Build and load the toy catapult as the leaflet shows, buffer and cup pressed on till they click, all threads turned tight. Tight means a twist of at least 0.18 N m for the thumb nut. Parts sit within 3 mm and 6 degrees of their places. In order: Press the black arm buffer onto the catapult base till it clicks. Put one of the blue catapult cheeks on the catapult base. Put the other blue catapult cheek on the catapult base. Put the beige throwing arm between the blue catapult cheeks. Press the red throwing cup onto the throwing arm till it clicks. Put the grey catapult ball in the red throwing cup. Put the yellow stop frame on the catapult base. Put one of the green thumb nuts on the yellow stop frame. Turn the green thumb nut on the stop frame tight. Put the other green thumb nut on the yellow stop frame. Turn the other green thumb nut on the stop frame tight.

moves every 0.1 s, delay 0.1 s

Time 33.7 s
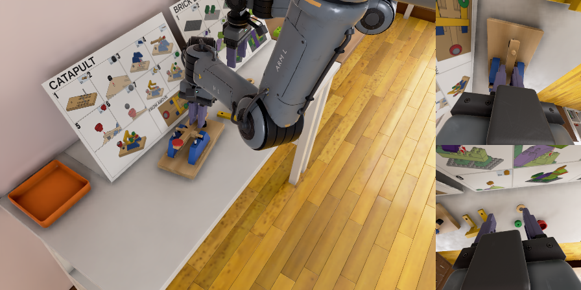C547 R519673504500600500549500587060e602610470 L489680438492598481592500461015e526609367

hold
hold
L500504500
L500508500
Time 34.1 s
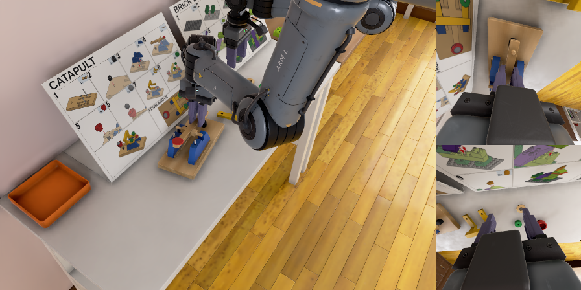C547 R519673504500600500549500587060e602610470 L489680438492598481592500461015e527609367

L499509500
L499508500
L500507500
L501507500
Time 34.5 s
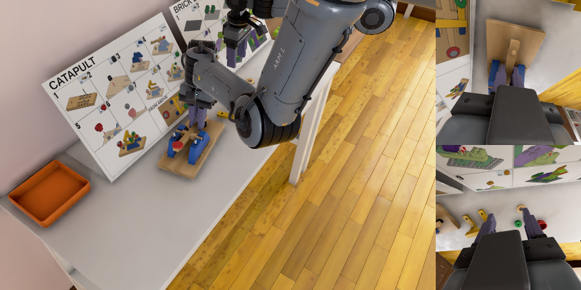C547 R519673504500600500549500587060e602610470 L489684438492598481592500461015e525608368

L500505500
hold
hold
L501493500
L500484500
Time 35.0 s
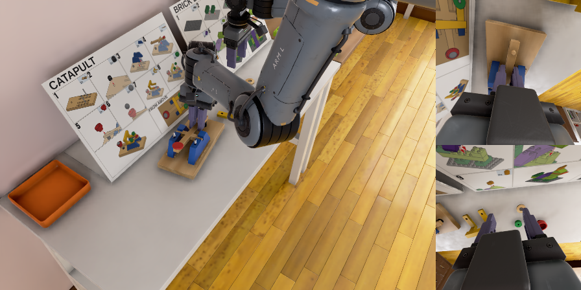C547 R519673504500600500549500587060e602610470 L489684438492598481592500461015e525608368

L500487500
hold
L500499500
hold
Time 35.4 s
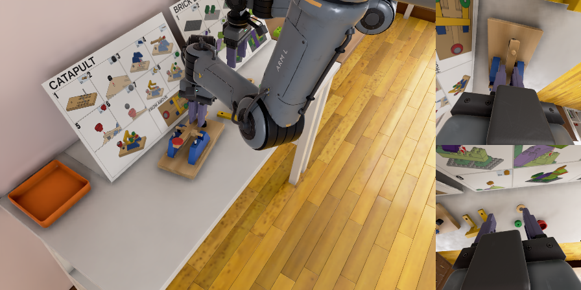C547 R519673504500600500549500587060e602610470 L489680438492598481592500461015e527609367

L500500500
L500504500
L500508500
L500508500
L500507500
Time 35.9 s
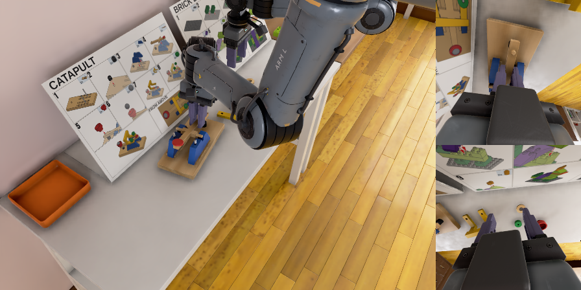C547 R519673504500600500549500587060e602610470 L489682438492598481592500461015e526608367

L500507500
L500507500
L500505500
hold
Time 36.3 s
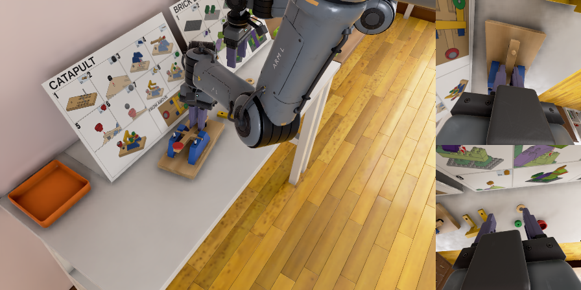C547 R519673504500600500549500587060e602610470 L489684438492598481592500461015e525608368

hold
L500493499
L500484499
L500486500
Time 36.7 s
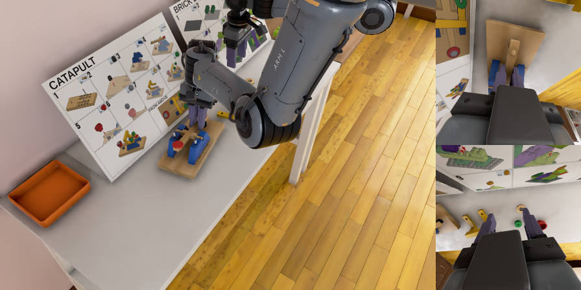C547 R519673504500600500549500587060e602610470 L489682438492598481592500461015e525608368

L500495500
hold
hold
L500505500
L500509500
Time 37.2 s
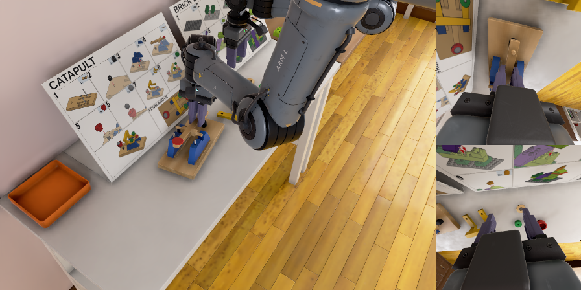C547 R519673504500600500549500587060e602610470 L489680438492598481592500461015e527609367

L500510500
L500509500
L500505500
L500502500
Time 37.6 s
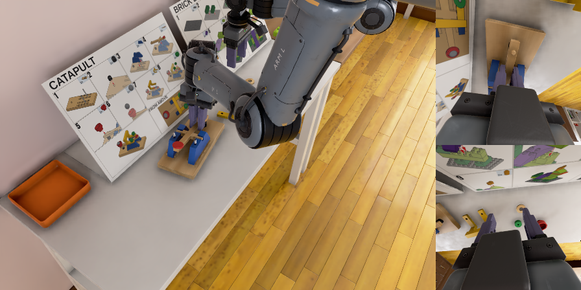C547 R519673504500600500549500587060e602610470 L489684438492598481592500461015e525608368

hold
hold
L501500500500500500510
hold
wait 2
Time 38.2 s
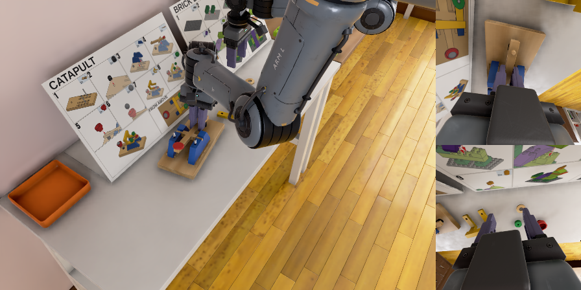C547 R519673504500600500549500587060e602610470 L489684438492598481592500461018e525608368

hold
hold
R504498505 L500493501
R512493513 L501480502
R520489520 L508472506502496500535
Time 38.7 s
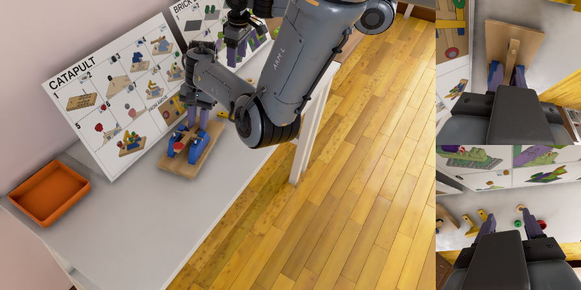C547 R520672505500600500549500587060e603610469 L489683438492598481592500461025e525608368

R526487525 L519470511504488501500
R525488525 L530474515506480501500
R521490520 L538480519507475500500
R513493513 L543486521508472500500
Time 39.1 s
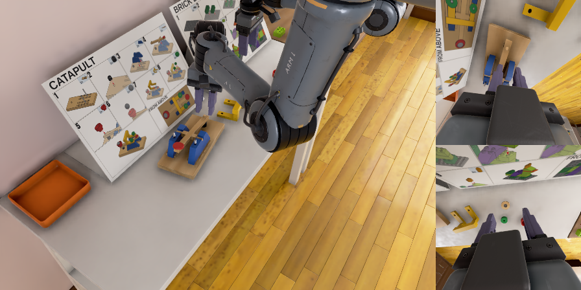C547 R530667515500600500549500587060e606610467 L497670442494599486597503478032e533610367

R506497506 L545490522508470500500
L541494519507472499500
L533496517506477498500
L523498511504485498500
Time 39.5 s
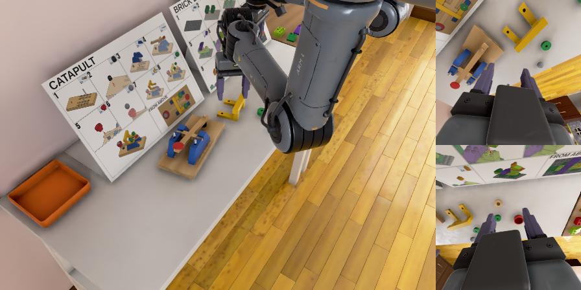C547 R533665519500600500549500587060e607610466 L516666452498600496598503522060e540610366

L510499505502494499500
hold
L499500500
hold
